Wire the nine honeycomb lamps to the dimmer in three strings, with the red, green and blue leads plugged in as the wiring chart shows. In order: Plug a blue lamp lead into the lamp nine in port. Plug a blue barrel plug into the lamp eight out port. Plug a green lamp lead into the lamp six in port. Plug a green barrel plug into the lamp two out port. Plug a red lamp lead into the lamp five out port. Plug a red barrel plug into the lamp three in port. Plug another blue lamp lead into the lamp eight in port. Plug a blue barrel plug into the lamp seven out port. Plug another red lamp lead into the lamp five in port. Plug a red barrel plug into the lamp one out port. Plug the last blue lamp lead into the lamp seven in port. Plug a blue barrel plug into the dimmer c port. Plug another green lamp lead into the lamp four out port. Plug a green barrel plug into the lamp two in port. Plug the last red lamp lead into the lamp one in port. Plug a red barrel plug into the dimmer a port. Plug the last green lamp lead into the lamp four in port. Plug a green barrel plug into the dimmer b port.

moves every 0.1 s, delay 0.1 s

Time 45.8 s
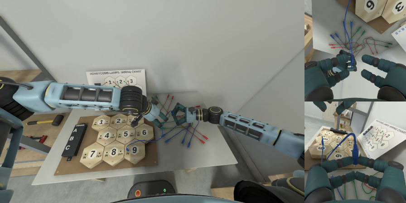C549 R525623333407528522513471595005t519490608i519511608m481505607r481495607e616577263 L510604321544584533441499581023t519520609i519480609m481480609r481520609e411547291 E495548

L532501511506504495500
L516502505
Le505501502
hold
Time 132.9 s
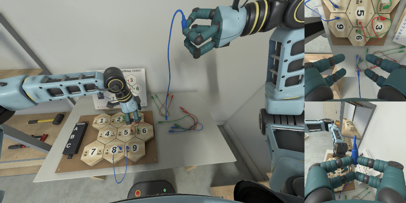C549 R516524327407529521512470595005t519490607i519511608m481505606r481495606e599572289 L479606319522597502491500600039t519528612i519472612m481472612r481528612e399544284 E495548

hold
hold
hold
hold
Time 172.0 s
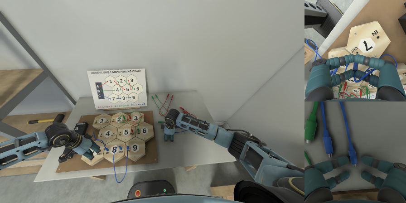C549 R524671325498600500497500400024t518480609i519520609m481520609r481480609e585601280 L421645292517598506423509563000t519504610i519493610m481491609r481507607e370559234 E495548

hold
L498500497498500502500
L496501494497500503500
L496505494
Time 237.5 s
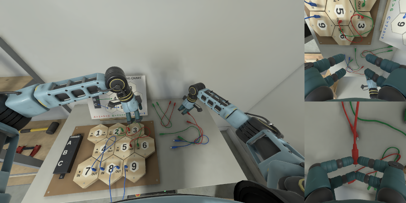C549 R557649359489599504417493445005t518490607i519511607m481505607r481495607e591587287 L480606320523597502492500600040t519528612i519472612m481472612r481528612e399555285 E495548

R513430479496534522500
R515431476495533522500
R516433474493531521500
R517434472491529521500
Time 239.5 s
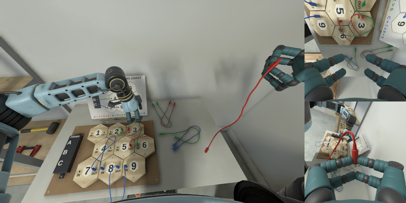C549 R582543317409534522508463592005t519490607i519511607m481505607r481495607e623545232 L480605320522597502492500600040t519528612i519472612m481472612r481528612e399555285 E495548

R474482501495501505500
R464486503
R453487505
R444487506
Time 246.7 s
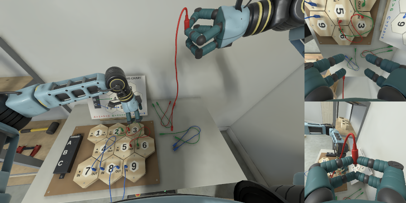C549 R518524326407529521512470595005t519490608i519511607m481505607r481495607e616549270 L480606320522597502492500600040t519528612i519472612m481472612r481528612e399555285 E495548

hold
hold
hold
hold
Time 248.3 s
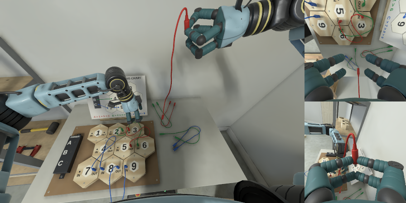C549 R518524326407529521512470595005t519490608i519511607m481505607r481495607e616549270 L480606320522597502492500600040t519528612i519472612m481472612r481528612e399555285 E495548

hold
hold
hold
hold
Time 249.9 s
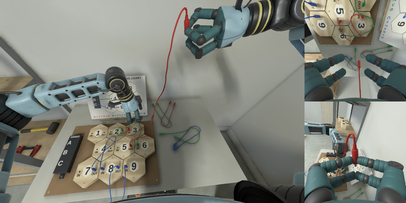C549 R518524326407529521512470595005t519490608i519511607m481505607r481495607e616549270 L480606320522597502492500600040t519528612i519472612m481472612r481528612e399555285 E495548

Rt500507495i500489492
hold
hold
hold
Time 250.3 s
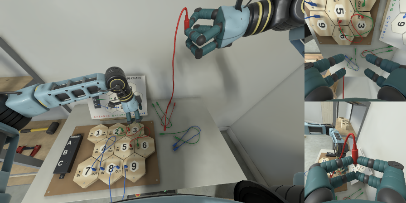C549 R518524326407529521512470595005t519490608i519511607m481505607r481495607e616549270 L480606320522597502492500600040t519528612i519472612m481472612r481528612e399555285 E495548

hold
hold
hold
hold
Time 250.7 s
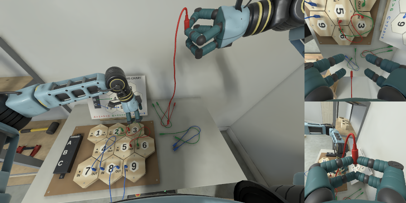C549 R518524326407529521512470595005t519490608i519511607m481505607r481495607e616549270 L480606320522597502492500600040t519528612i519472612m481472612r481528612e399555285 E495548

hold
hold
hold
hold
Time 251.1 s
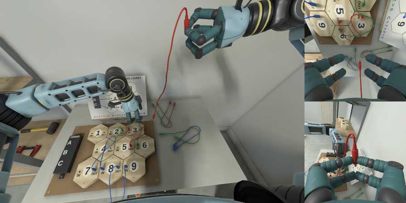C549 R518524326407529521512470595005t519490608i519511607m481505607r481495607e616549270 L480606320522597502492500600040t519528612i519472612m481472612r481528612e399555285 E495548

hold
hold
hold
hold
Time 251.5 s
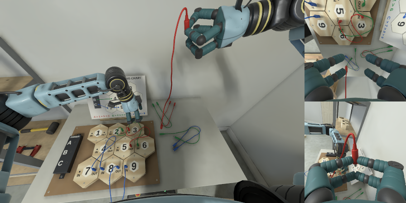C549 R518524326407529521512470595005t519490608i519511607m481505607r481495607e616549270 L480606320522597502492500600040t519528612i519472612m481472612r481528612e399555285 E495548

hold
hold
hold
hold
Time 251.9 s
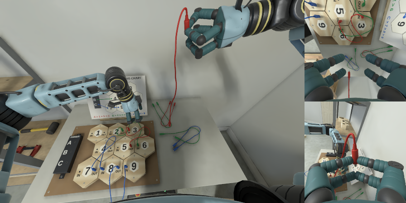C549 R518524326407529521512470595005t519490608i519511607m481505607r481495607e616549270 L480606320522597502492500600040t519528612i519472612m481472612r481528612e399555285 E495548

hold
R498499499 L500500498t500498498i500502498m500502498r500498498
R497499500 L502501498t500499500i500501500m500501500r500499500
R494499501 L504503498t500497499i500505498m500505498r500495498
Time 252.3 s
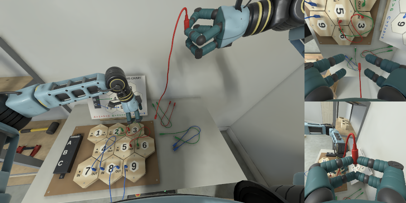C549 R517524326407529521512470595005t519490608i519511607m481505607r481495607e616549271 L481606320523597502492500600037t519527611i519473611m481473611r481527611e399555285 E495548

R492499499 L507505498t500498498i500503498m500503498r500497498
R497499493 L510508498
R505499487 L514512497t500498499i500502499m500502499r500498499
R515499485 L520516496t500496499i500504499m500504499r500496499
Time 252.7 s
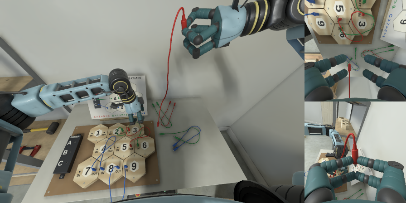C549 R516524325407530521512470595005t519490608i519511607m481505607r481495607e616549270 L484609319522597502492500600032t519524610i519476610m481476610r481524610e402556287 E495548

R520499488 L525519495t500497498i500506497m500506497r500494497
R513500497 L529522495t500497500i500503500m500503500r500497500
R503500507 L531524495t500497499i500505498m500505498r500495498
R492500511 L528522496t500500501i500500501m500500501r500500501
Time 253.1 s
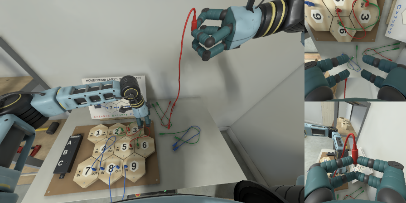C549 R521524324407529521512470595005t519490608i519511607m481505607r481495607e618549267 L493616318522598502492500600023t519520609i519481608m481481608r481519608e409559291 E495548

R487499510 L523518496t500500501i500499501m500499501
R488499504 L515512496r500502501
R493498498 L510508497
L505504497
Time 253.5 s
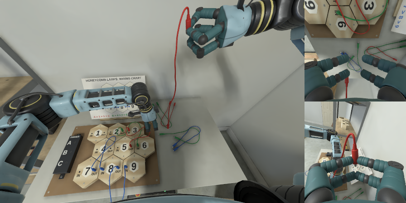C549 R518524326407530521512471595005t519490608i519511607m481505607r481495607e616549270 L500621317522597502492500600023t519520610i519480609m481481609r481520609e415562292 E495548

R499499497
hold
hold
R498500499
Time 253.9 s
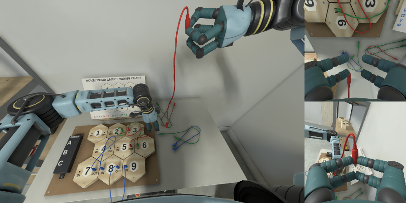C549 R518523326407529521512470595005t519490608i519511607m481505607r481495607e616549270 L500621317522597502492500600023t519520610i519480609m481480609r481520609e415562293 E495548

hold
hold
hold
R498500497
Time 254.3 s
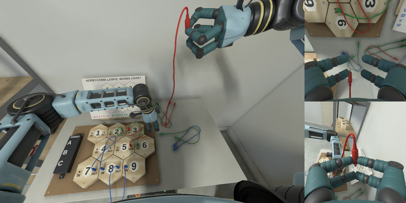C549 R518524326407529521512470595005t519490608i519511607m481505607r481495607e616549270 L500621317522597502492500600023t519520610i519480609m481480609r481520609e415562293 E495548

hold
hold
hold
hold
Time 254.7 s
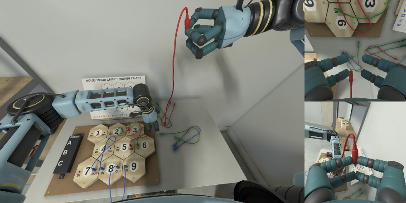C549 R518524326407529521512470595005t519490608i519511607m481505607r481495607e616549270 L500621317522597502492500600023t519520610i519480609m481480609r481520609e415562293 E495548

hold
hold
hold
hold
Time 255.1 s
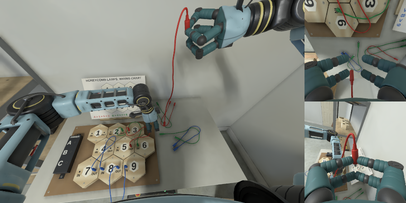C549 R518524326407529521512470595005t519490608i519511607m481505607r481495607e616549270 L500621317522597502492500600023t519520610i519480609m481480609r481520609e415562293 E495548

hold
hold
hold
hold
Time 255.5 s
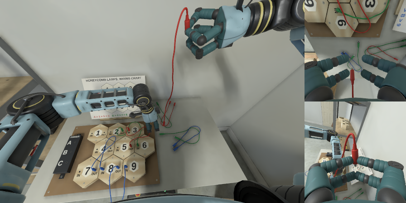C549 R518524326407529521512470595005t519490608i519511607m481505607r481495607e616549270 L500621317522597502492500600023t519520610i519480609m481480609r481520609e415562293 E495548

hold
hold
hold
hold
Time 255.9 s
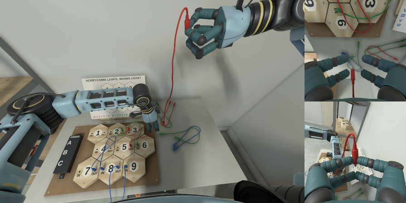C549 R518524326407529521512470595005t519490608i519511607m481505607r481495607e616549270 L500621317522597502492500600023t519520610i519480609m481480609r481520609e415562293 E495548

hold
hold
hold
Rt500508494i500489493
hold
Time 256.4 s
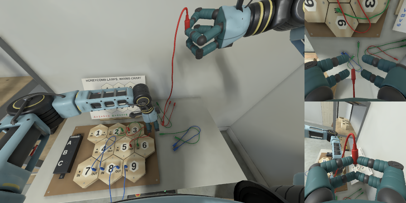C549 R518524326407529521512470595005t519490608i519511608m481505607r481495607e616549270 L500621317522597502492500600023t519520610i519480609m481480609r481520609e415562293 E495548

hold
hold
hold
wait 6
L504497498496501499500
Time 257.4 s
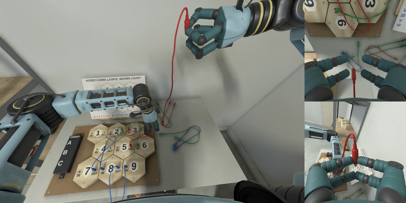C549 R518524326407529521512470595005t519490608i519511608m481505607r481495607e616549270 L500621317522597502492500600023t519520610i519480609m481480609r481520609e415562293 E495548

L510495498492501499500
L515494498
L518495498t500495500i500505500m500505500r500495500
L516497498
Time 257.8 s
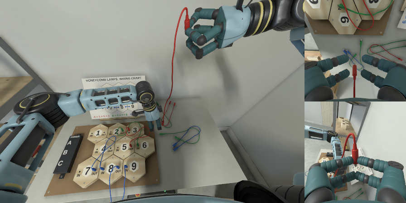C549 R518524326407529521512470595005t519490608i519511608m481505607r481495607e616549270 L505620317523597495492507599021t519519610i519481609m481481609r481519609e420562294 E495548

L512498499t500494500i500505500m500505500r500495500
Lt500494500i500505500m500505500r500495500
L502499499t500495500i500505500m500505500r500495500
Lt500494499i500505500m500505500r500495500
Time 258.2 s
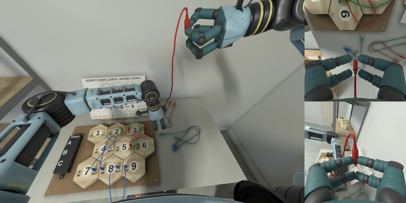C549 R518524326407529521512470595005t519490608i519511608m481505607r481495607e616549270 L508620317523597495493507599007t519511610i519488609m481488609r481513609e423562295 E495548

Lt500494500i500505500m500505500r500495500
Lt500495500i500505500m500505500r500495500
Lt500495500i500505500m500500499r500500499
Lt500495499i500505499m500500499r500501499
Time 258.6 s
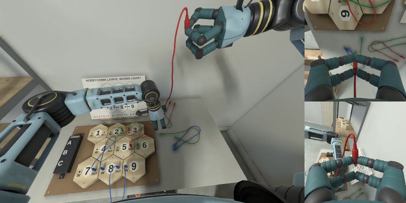C549 R518524326407529521512470595005t519490608i519511608m481505607r481495607e616549270 L508620317523597495492507599000t519506610i519492610m481491610r481509610e423562295 E495548

Lt500495499i500506499
hold
Li500507498
Lt500497497i500504496m500501499r500499499
Li500505495m500503498r500497498
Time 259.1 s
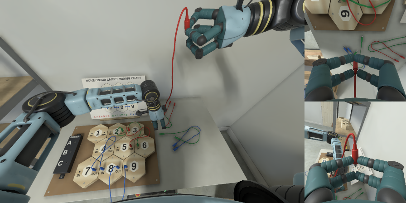C549 R518524326407529521512470595005t519490608i519511608m481505607r481495607e616549270 L508620317523597495492507599000t519504611i519493612m481490609r481511609e423562295 E495548

Li500504495
Lr500498499
Rt500507495i500488491 Lt500495496i500507494m500504497r500496497
Lt500493495i500510493m500507496r500493496
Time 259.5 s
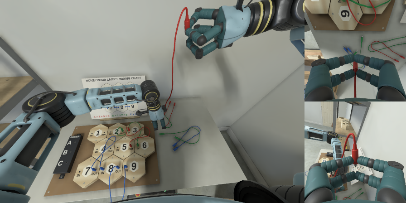C549 R518524326407529521512470595005t519490608i519511608m481505607r481495607e616549270 L508620317523597495492507599000t519504610i519493610m481491608r481510608e423562295 E495548

R499505499 L495499498500497500500
R498514499 L486497496500493501500m500506496
R497531499 L471495492500487502500
R496550501499501499500 L454494486501483502500
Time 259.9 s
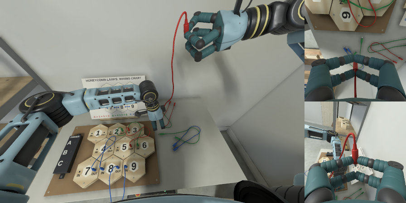C549 R517528326407529521512470595005t519490608i519511608m481505607r481495607e617550269 L504619316523597496485507599000t519503610i519493610m481492608r481509608e419562294 E495548

R497565502 L441495481501481502500
R497572503 L435497478501481502500
R498574503 L433501476501481502500
R498576504499500499500 L433504475501482502500e443495458
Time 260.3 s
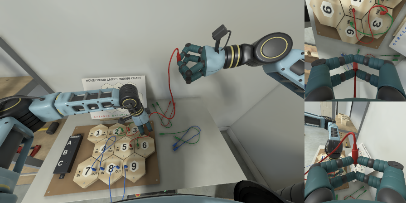C549 R517551327407530522513471595005t519490608i519511608m481505607r481495607e620555263 L484618310521598503464505593000t519503610i519493610m481492608r481509608e400560285 E495548

R498576504e501510495 L433509475501482502500e445497452
R498576504499501498500 L434514474500483502500e449498446
R497575504 L437521475500482501500
R495576503 L440529476501482501500
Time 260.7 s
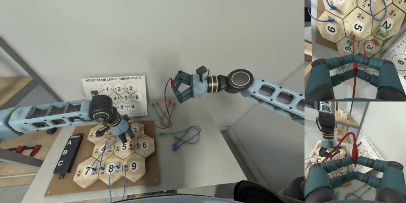C549 R516577329407531522513472595005t519490608i519511608m481505607r481495607e620559262 L462622302519598509446503584000t519503610i519493610m481492608r481509608e382560268 E495548

R494576503499501498500 L447539478501481501500
R492576502 L457548481502481501500
R491575502 L469550486502483500500
R489575501 L482543491501487500500
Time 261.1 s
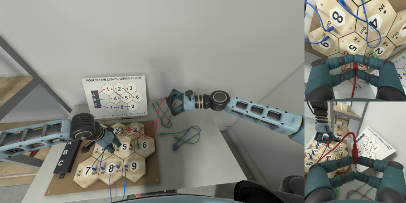C549 R514599331408532522513472595005t519490608i519511608m481505607r481495607e619565265 L448635297517598514431502572000t519503610i519493610m481492608r481509608e375562254 E495548

R488567499 L491530495501491500500
R490553499499501499500
R493534498 L499506498
R496517498 L500501498
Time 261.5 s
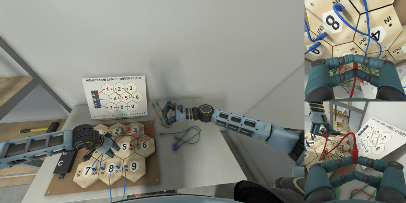C549 R510620331408532522513473595005t519490608i519511608m481505607r481495607e614577268 L445644296515597516424501565000t519503610i519493610m481492608r481509608e374565250 E495548

hold
hold
hold
hold
hold
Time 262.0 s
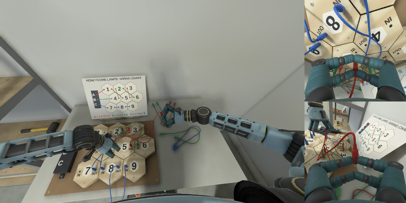C549 R510623331408533522514473595005t519490608i519511608m481505607r481495607e612579269 L445645296515597516424501564000t519503610i519493610m481492608r481509608e374565250 E495548

hold
R502499500 L501499499
hold
hold
hold
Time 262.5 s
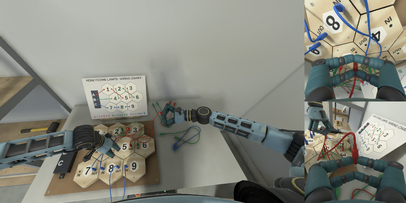C549 R510623331408533522514473595005t519490608i519511608m481505607r481495607e612579269 L445645296515597516424501564000t519503610i519493610m481492608r481509608e374565250 E495548

hold
L500507500
L500514501501500499500
L500518501
L500517500
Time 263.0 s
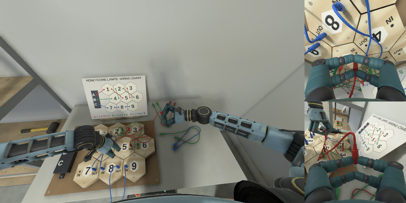C549 R510623331408533522514473595005t519490608i519511608m481505607r481495607e612579269 L445647296516597517424501564000t519503610i519493610m481492608r481509608e375567251 E495548

L500513499
L500509499
L500507499
L500506499e501499504
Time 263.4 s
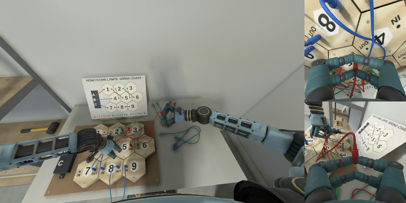C549 R510623331408533522514473595005t519490608i519511608m481505607r481495607e612579268 L445652296516597517424501564000t519503610i519493610m481492608r481509608e375568252 E495548

L500506499
L500506500
L500508499
L499510499
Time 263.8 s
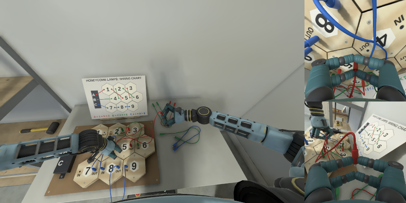C549 R510623331408533522514473595005t519490608i519511608m481505607r481495607e612579269 L445654296516597517424501565000t519503610i519493610m481492608r481509608e376568253 E495548

L499512499
L499514499
L500513498t500496497i500508495m500504499r500496500
L500510499r500497500
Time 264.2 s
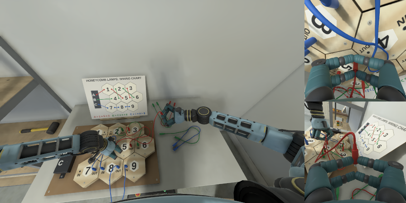C549 R510623332408533522514473595005t519490608i519511608m481505607r481495607e612580269 L445656297516597518424501565000t519503610i519493610m481492606r481509606e376569254 E495548

L500505499i500507496m500503501r500498501
L500501499t500496497
L500497499
L500494499
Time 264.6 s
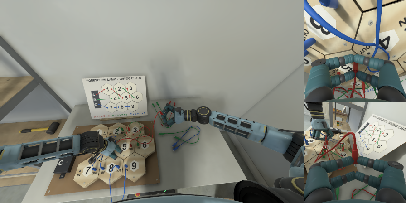C549 R510623332408533522514473595005t519490608i519511608m481505607r481495607e612580269 L445656297516597518424501564000t519503610i519492610m481492606r481510606e376569253 E495548

Li500508495m500503500r500496500
Rt500507496i500488490 Lt500495496m500504498
Li500509494m500505497r500495497
Lm500506496r500494497
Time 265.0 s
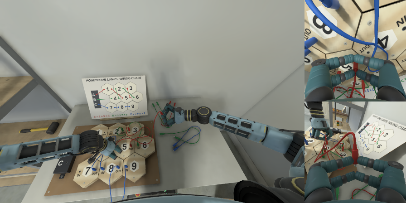C549 R510623331408533522514473595005t519490608i519511608m481505607r481495607e612579269 L445655296516597517423501564000t519503610i519493610m481492609r481510608e376569253 E495548

Lt500494496i500510493r500494496
hold
Lt500496496i500508494m500504496r500495496
L500499499501500500500t500504498i500500496m500498498r500501498
Lt500512499i500491498m500491500r500508500
L500498499t500515500i500487500m500489501r500510501
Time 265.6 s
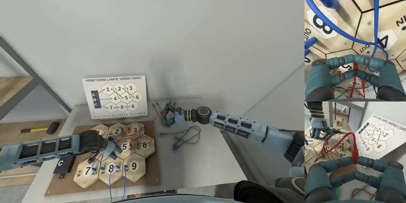C549 R510623331408533522514473595005t519490608i519511608m481505607r481495607e612579268 L445655296516597518424501564000t519506609i519492609m481490608r481510608e376569253 E495548

Li500489501m500490501r500509501
L500498499
L500496499m500498500
L500491499
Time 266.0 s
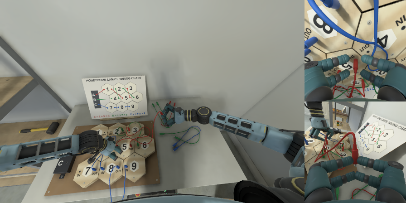C549 R510623331408533522514473595005t519490608i519511608m481505607r481495607e612579269 L445654296516597518424501564022t519519609i519481609m481480609r481519609e376569252 E495548

L500482499
L500469499
L504455501501501498500
L511443506504504495500
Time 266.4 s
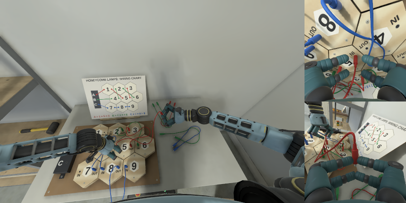C549 R510623331408533522514473595005t519490608i519511608m481505607r481495607e612579268 L445647296516597518423501564023t519520609i519480609m481480609r481520609e374566250 E495548

L521438511506506492500
L532439517507508491500e503485512
L542444522507507491500e507488526
L549449525507507491500e514489538
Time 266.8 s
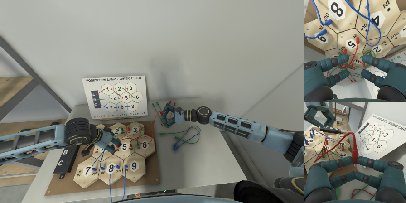C549 R510623331408533522514473595005t519490608i519511608m481505607r481495607e612579269 L452627301525594523428502569023t519520609i519480609m481480609r481520609e374561252 E495548

L554454527507506492500
L557459528507506492500
L560463528507506492500
L562468528507506492500
